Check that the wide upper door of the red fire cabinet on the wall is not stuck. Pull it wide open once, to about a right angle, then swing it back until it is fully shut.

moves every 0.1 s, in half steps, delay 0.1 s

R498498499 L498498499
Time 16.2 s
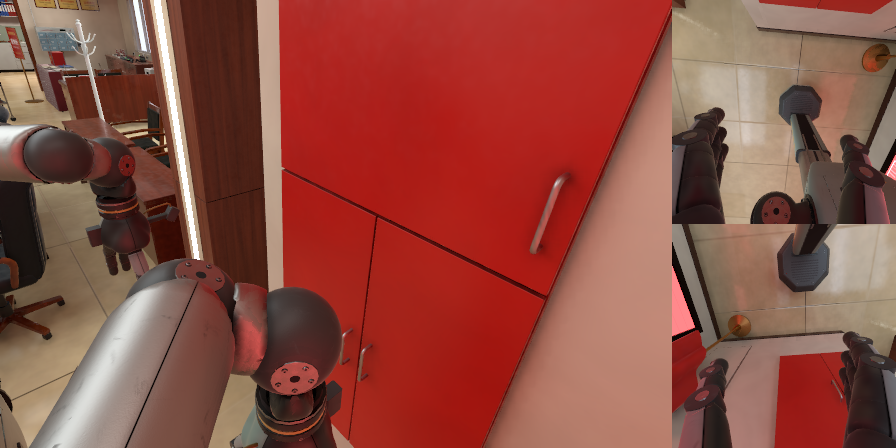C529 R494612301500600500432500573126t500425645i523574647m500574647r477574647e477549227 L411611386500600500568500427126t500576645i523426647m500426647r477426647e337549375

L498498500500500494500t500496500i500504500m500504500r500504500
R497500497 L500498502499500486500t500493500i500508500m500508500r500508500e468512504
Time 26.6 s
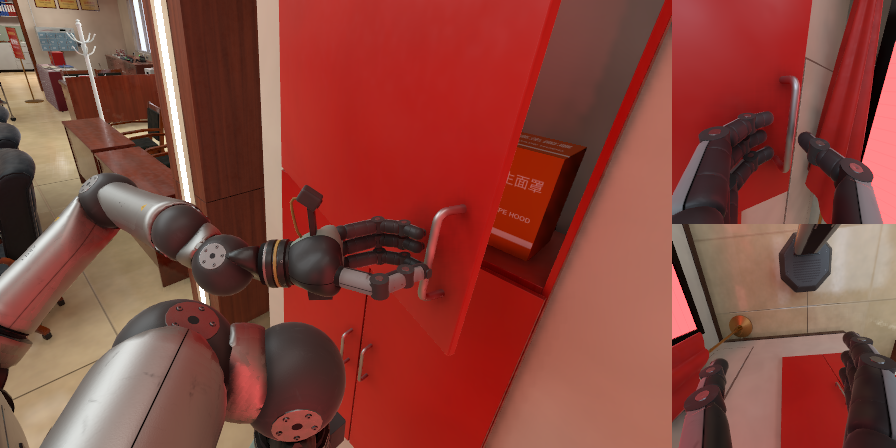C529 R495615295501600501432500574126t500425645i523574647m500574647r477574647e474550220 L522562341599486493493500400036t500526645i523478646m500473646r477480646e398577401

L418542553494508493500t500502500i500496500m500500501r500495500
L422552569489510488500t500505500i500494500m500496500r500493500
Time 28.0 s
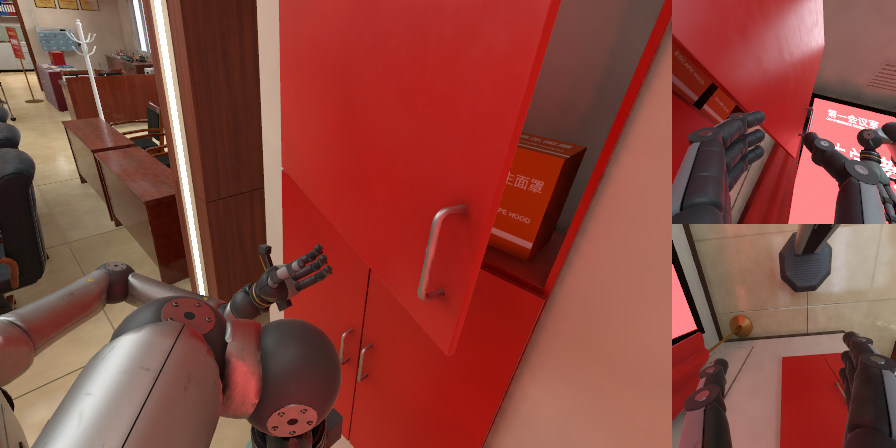C529 R494614296501600501432500574126t500425645i523574647m500574647r477574647e474550220 L492603396559425471432474431043t500531645i523470646m500470646r477470646e373643423

L539532550473528467500
L550518543477524473500e634590394
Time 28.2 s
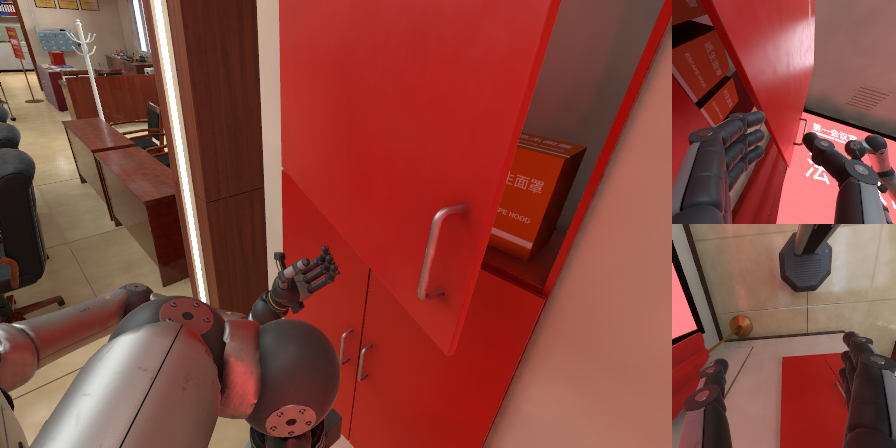C529 R494614295501600501432500574126t500425645i523574647m500574647r477574647e474550220 L496607403546415473422477441043t500531645i523470646m500470646r477470646e385654417

L554504536481518480500e629566388
L544496526487510489500e596528414
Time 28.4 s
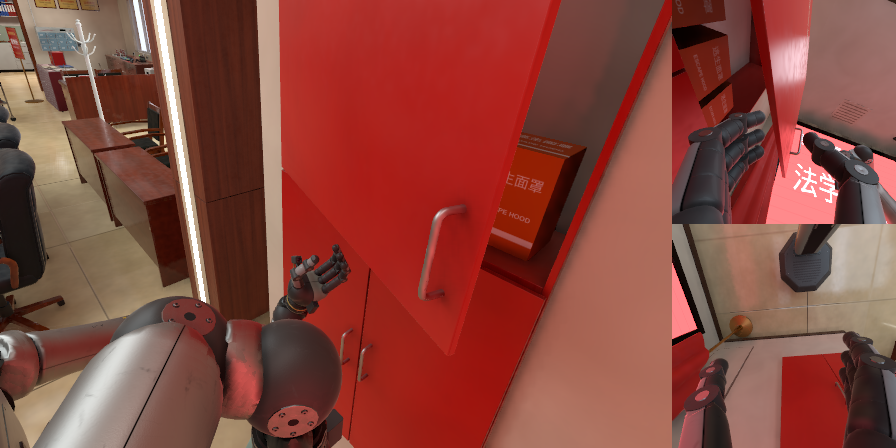C529 R494614295501600501432500574126t500425645i523574647m500574647r477574647e474550220 L501608408535410476416481450043t500531645i523470646m500470646r477470646e399663407

L529488516e556500453
L510486508e528492481
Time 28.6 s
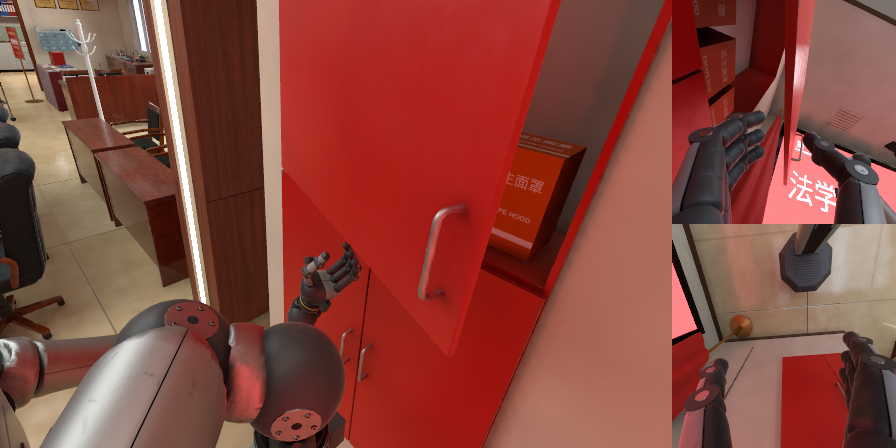C529 R495615295501600501432500574126t500425645i523574647m500574647r477574647e474550220 L507607410531408478414482453043t500531645i523470646m500470646r477470646e412666395

L499494502e511494493
L496498501498500500500
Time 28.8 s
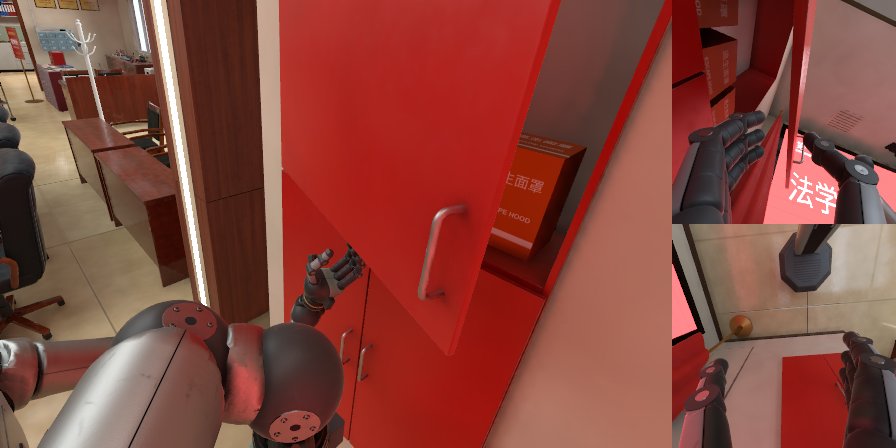C529 R494615295501600501432500574126t500425645i523574647m500574647r477574647e474550220 L507606410531408478414482453043t500531645i523470646m500470646r477470646e413666395

hold
L498498499
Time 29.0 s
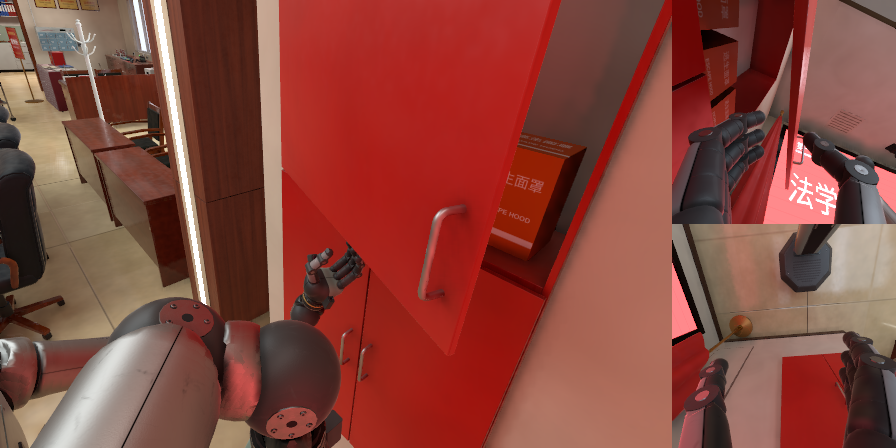C529 R494614295501600501432500574126t500425645i523574647m500574647r477574647e474550220 L507606411532408479414481453043t500531645i523470646m500470646r477470646e413666395

hold
hold
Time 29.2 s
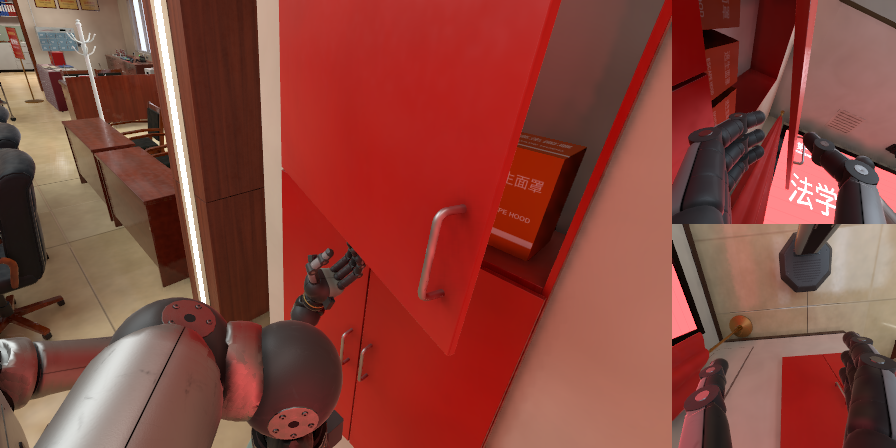C529 R495615295501600501432500574126t500425645i523574647m500574647r477574647e474550220 L507606411532408479414481453043t500531645i523470646m500470646r477470646e413666395

L496496499
L496496499
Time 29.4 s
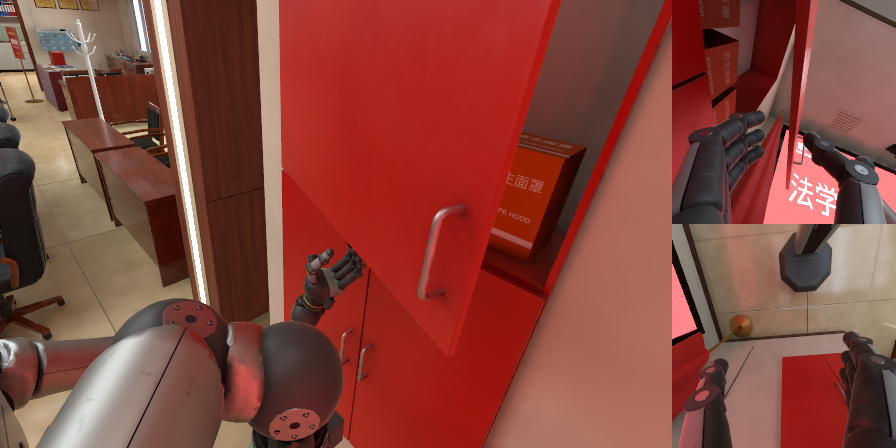C529 R494615295501600501432500574126t500425645i523574647m500574647r477574647e474550220 L507606411532408479414481453043t500531645i523470646m500470646r477470646e413666395

hold
hold
L495482497
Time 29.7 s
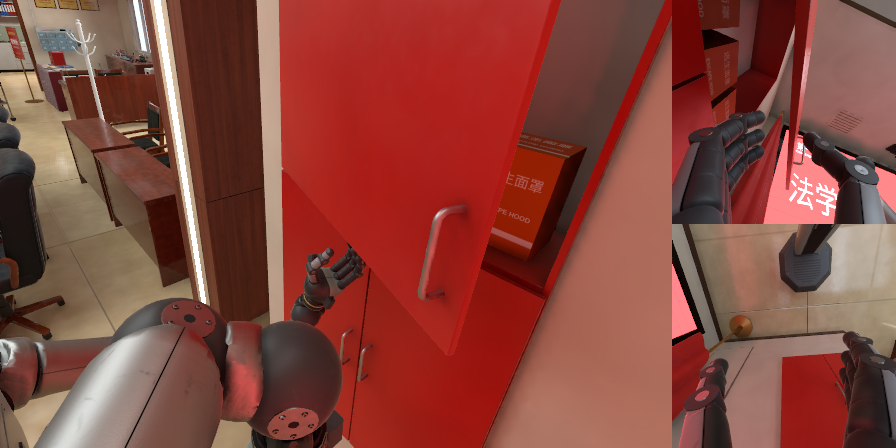C529 R494614295501600501432500574126t500425645i523574647m500574647r477574647e474550220 L507606411532408479414481453043t500531645i523470646m500470646r477470646e413666395

L491466496t500499500i500501500m500502500r500501500
L491452496t500495500i500505500m500505500r500504500
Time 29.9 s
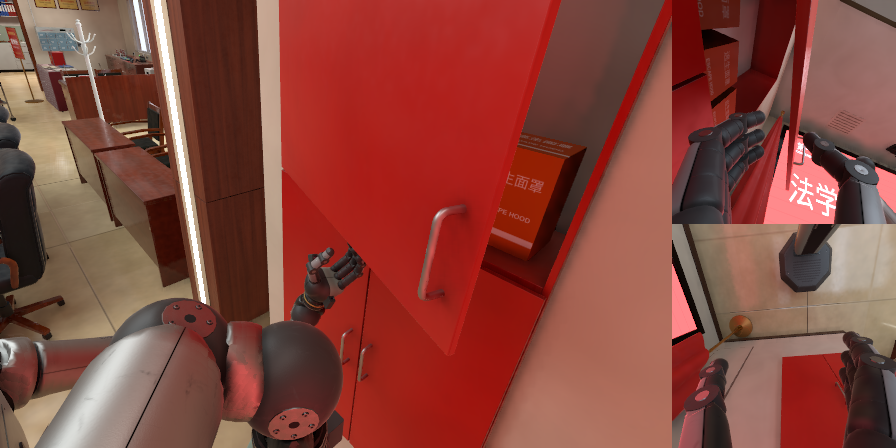C529 R494615295501600501432500574126t500425645i523574647m500574647r477574647e474550220 L507605411532408479414481453043t500531645i523470646m500470646r477470646e413665396

L493442498
L496442499i500505500m500505500r500504500
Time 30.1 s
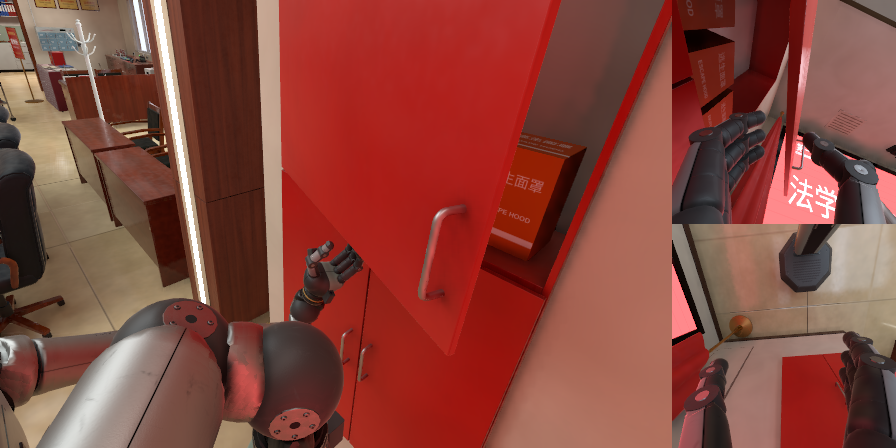C529 R494615295501600501432500574126t500425645i523574647m500574647r477574647e474550220 L507598410532408479414481453038t500529645i523473646m500473646r477472646e410661400

L496452499t500496500i500504500m500505500r500504500
L496464499t500496500i500504500m500505500r500504500
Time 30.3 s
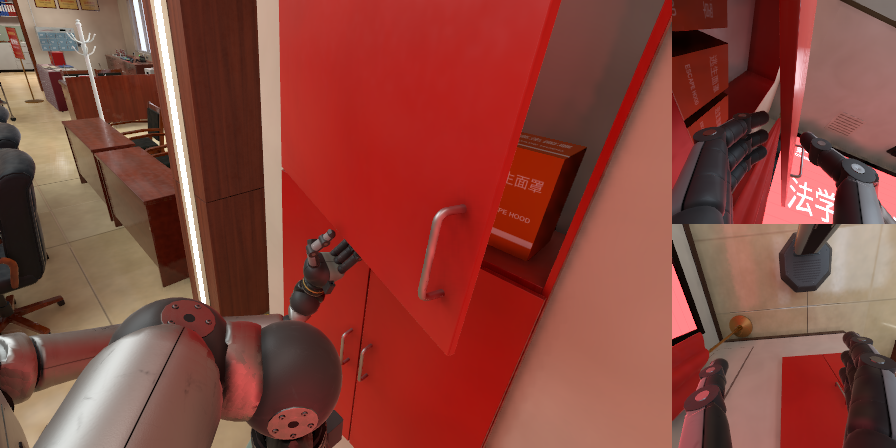C529 R494614295501600501432500574126t500425645i523574647m500574647r477574647e474550220 L507594410532408479414481453034t500527645i523475646m500475646r477474646e410660401

L495474497500502500500t500496500i500504500m500505500r500504500
L486488495500504500500t500496500i500504500m500505500r500504500
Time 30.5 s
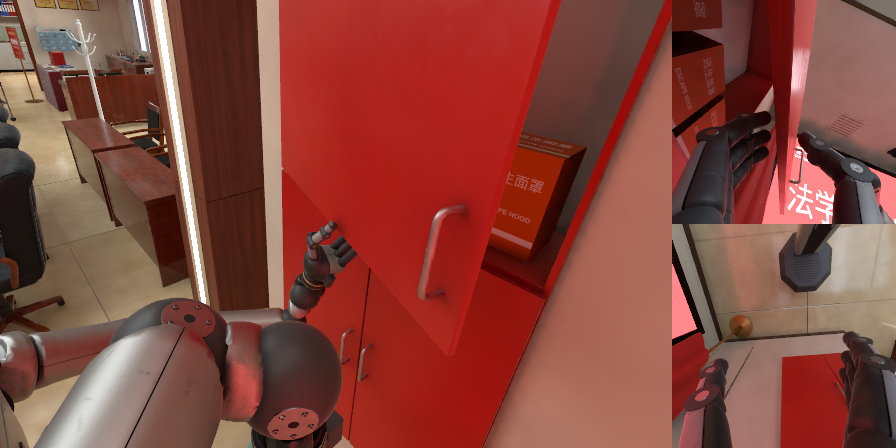C529 R494615295501600501432500574126t500425645i523574647m500574647r477574647e474550220 L507590410532408479414481453029t500525645i523477646m500478646r477476646e410658403

L475494492500506500500t500496500i500504500m500505500r500504500
L464498486500510500500t500496500i500504500m500505500r500504500
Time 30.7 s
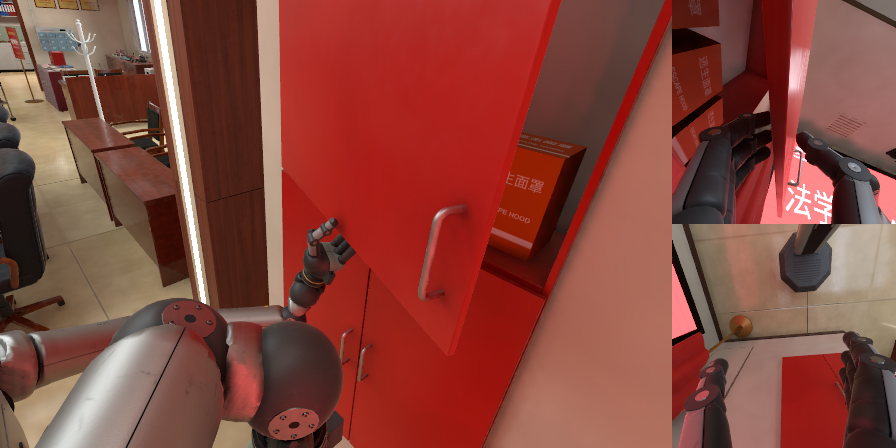C529 R494615295501600501432500574126t500425645i523574647m500574647r477574647e474550220 L506588410531408478413481455024t500523645i523480646m500481646r477478646e409657404

L454498482501514498500t500496500i500501500m500501499r500499500
L443496479501516498500t500496501i500501500m500502499
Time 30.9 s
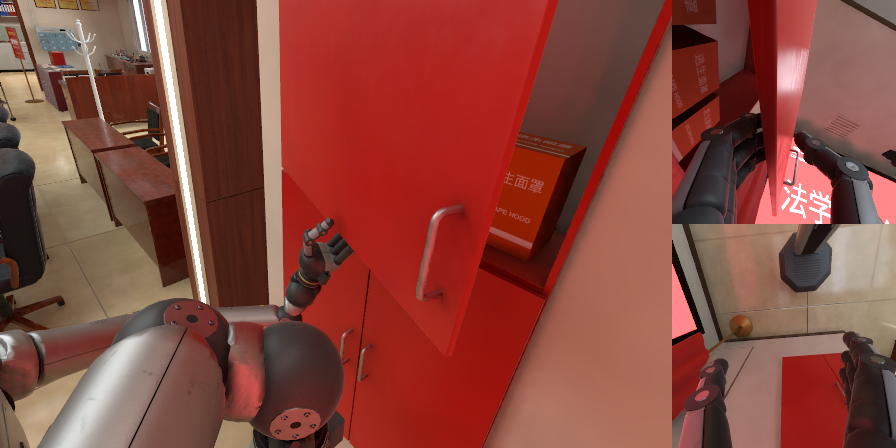C529 R495615295501600501432500574126t500425645i523574647m500574647r477574647e474550220 L503588409531408477412480458023t500521645i523480647m500480648r477478647e405658406

L435496477501518498500t500496500
L427498479501520498500t500495500
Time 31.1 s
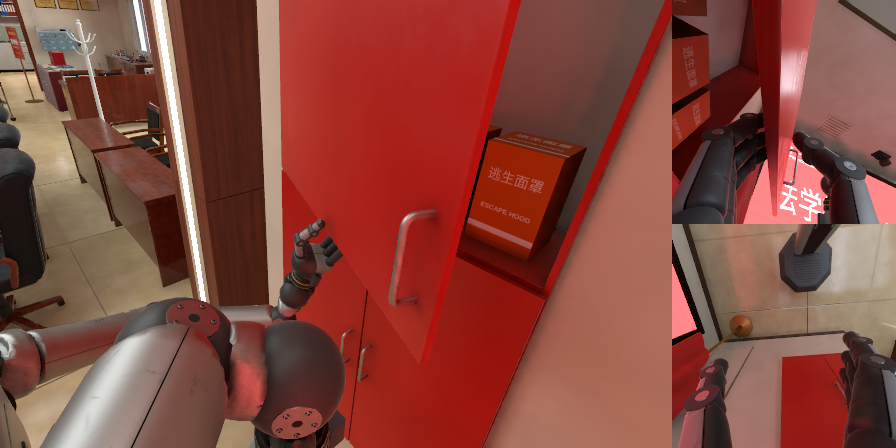C529 R495615295501600501432500574126t500425645i523574647m500574647r477574647e474550220 L498588407529408475409481463020t500518645i523481647m500480647r477479646e401658408

L421498481501522498500t500495500
L418496483501524498500t500495500i500501499
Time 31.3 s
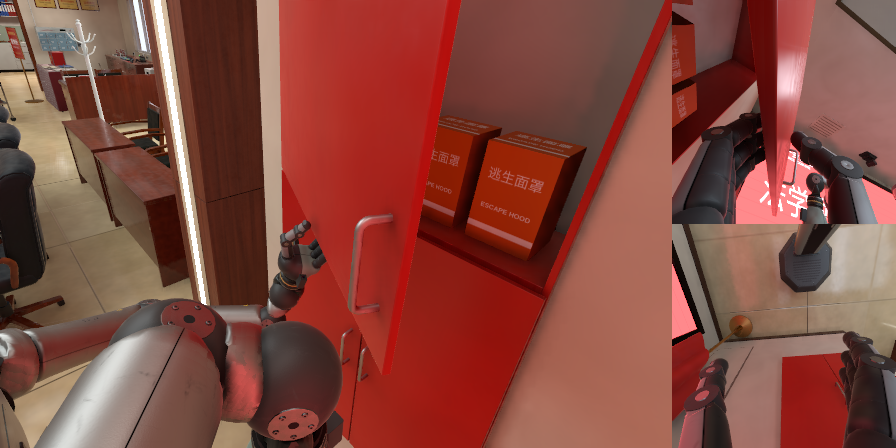C529 R494614295501600501432500574126t500425645i523574647m500574647r477574647e474550220 L490588404527408473406482470019t500516645i523480647m500479647r477478646e395659411

L416498486501524498500t500495500
L415498490501524498500t500495500
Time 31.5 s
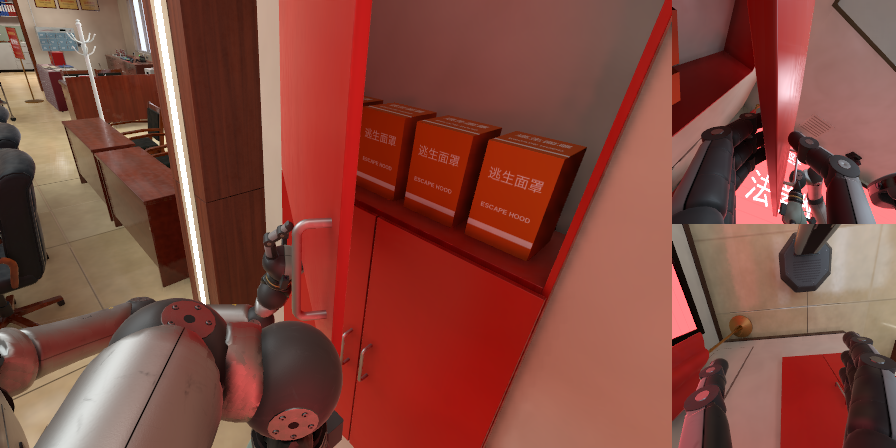C529 R494614295501600501432500574126t500425645i523574647m500574647r477574647e474550220 L479588402523407470404482481015t500513645i523480647m500480647r477478646e384661414

L414498493501524498500t500495500e444502514
L415498497500524498500t500495500e447500511
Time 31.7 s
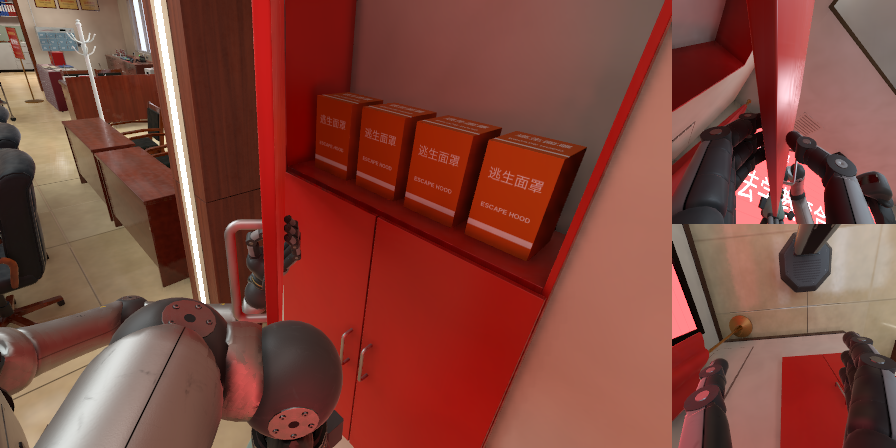C529 R494614295501600501432500574126t500425645i523574647m500574647r477574647e474550220 L472588401521407468402482488013t500511645i523480647m500480647r477478646e381661415

L414498501500526498500t500498499i500502500m500503499r500501500
L415498505501524498500t500495497i500504499m500506498r500504499
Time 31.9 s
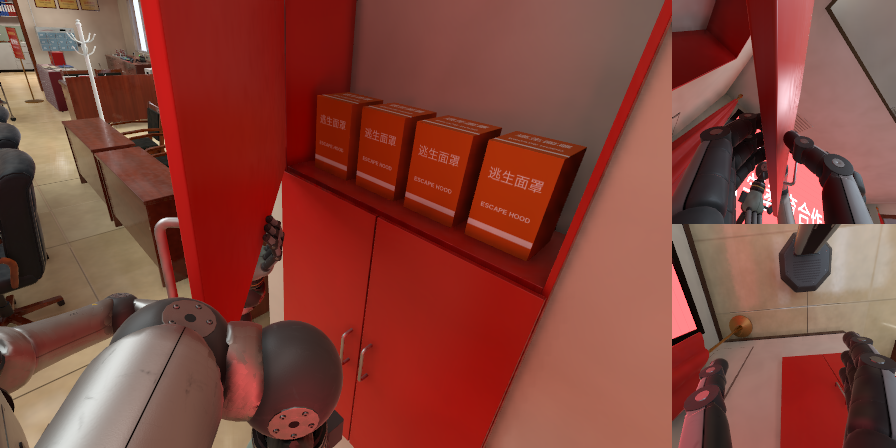C529 R494614295501600501432500574126t500425645i523574647m500574647r477574647e474550220 L463588401518407467402483497010t500508645i523480646m500480647r477478646e374661416

L416498509500524498500t500491494i500506498m500508497r500506498e445524493
L417498513500524498500t500491495i500507498
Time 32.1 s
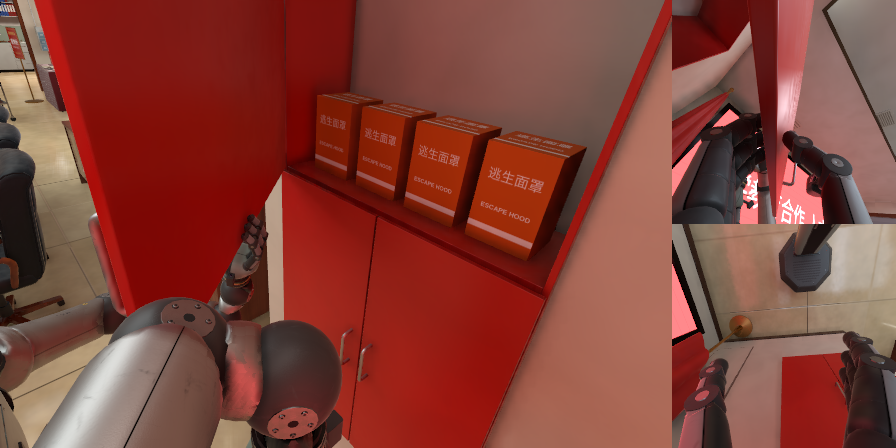C529 R494614295501600501432500574126t500425645i523574647m500574647r477574647e474550220 L454588402514407465402483506009t500507644i523480647m500480647r477478646e368661417

L417500514500524500500t500491495i500507498m500508498r500505499e454522489
L418500520500524500500t500491496e455526484
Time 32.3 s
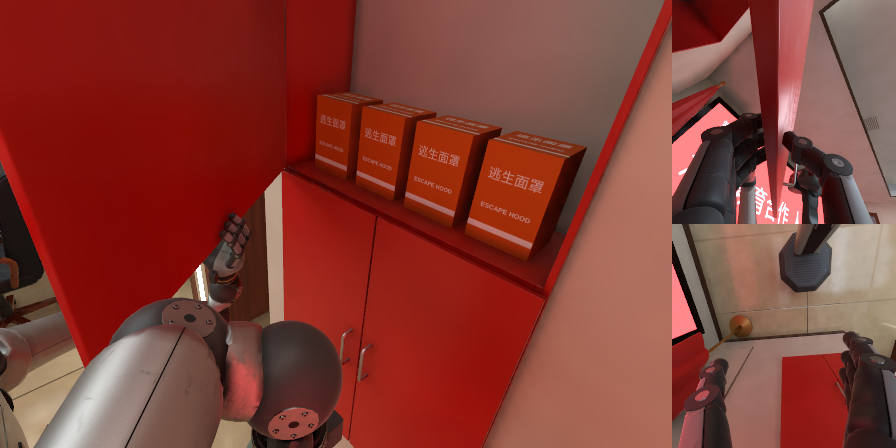C529 R494614295501600501432500574126t500425645i523574647m500574647r477574647e474550220 L445588403511407464403483515007t500506643i523481646m500481646r477480646e361664416

L419500522498524499500e460532479
L420500526498524499500r500505499e466530478
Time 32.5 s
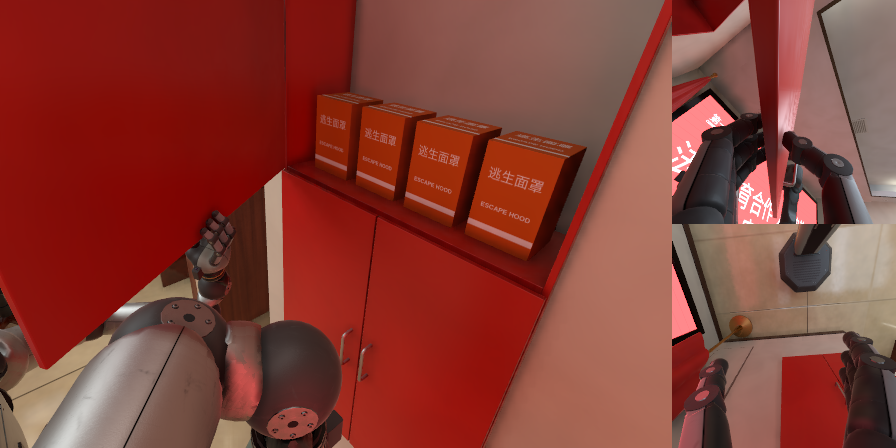C529 R494614295501600501432500574126t500425645i523574647m500574647r477574647e474550220 L436588405508407464405482524007t500506643i523482646m500481647r477480646e355667414

L423500530500524500500e469530477
L424500533498524500500e475532475
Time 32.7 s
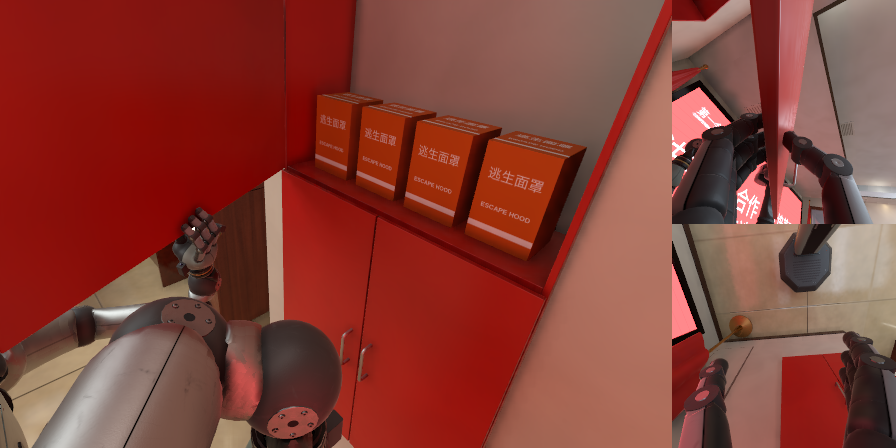C529 R494614295501600501432500574126t500425645i523574647m500574647r477574647e474550220 L427588408504407464407483533007t500506644i523482646m500481647r477480646e351670412

L425500537498524500500e481536474
L427500539498524500500e489536472
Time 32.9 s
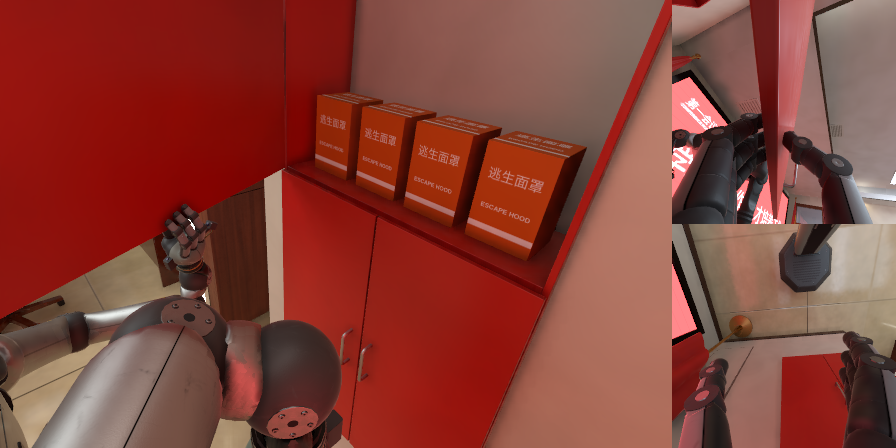C529 R494615295501600501432500574126t500425645i523574647m500574647r477574647e474550220 L419588412502407464411482541007t500506644i523482646m500481647r477480646e347673409

L432500540498522500500e494528477
L439500538498520500500e501524481
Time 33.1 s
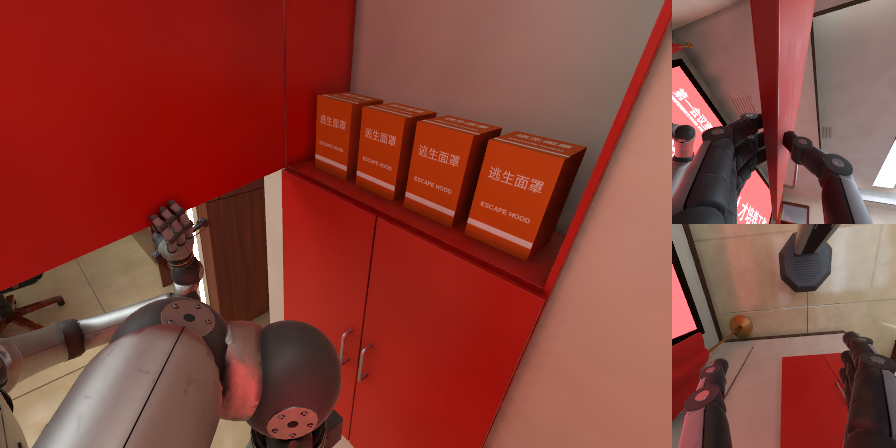C529 R494614295501600501432500574126t500425645i523574647m500574647r477574647e474550220 L411588417499407464415482549007t500506644i523482646m500481647r477480646e345676406

L449498535498518500500e511530479
L458498531498516500500
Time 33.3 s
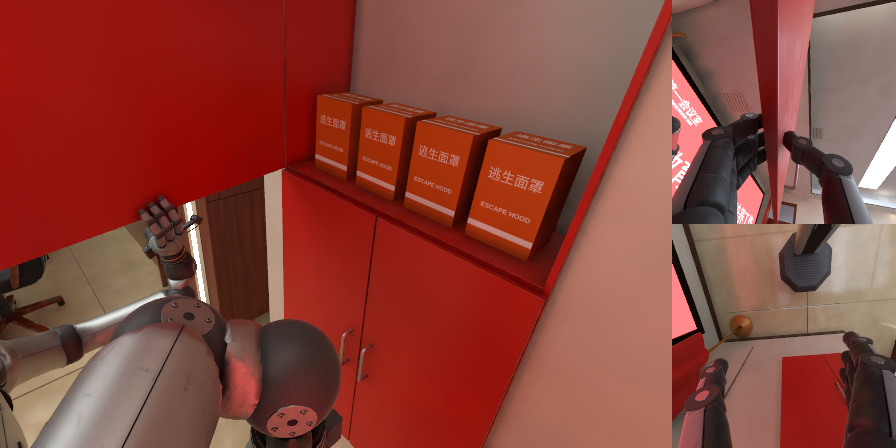C529 R494614295501600501432500574126t500425645i523574647m500574647r477574647e474550220 L404588421497406465419482556007t500506644i523482646m500481647r477480646e344679404

L465500525498514500500
L472500521498512500500
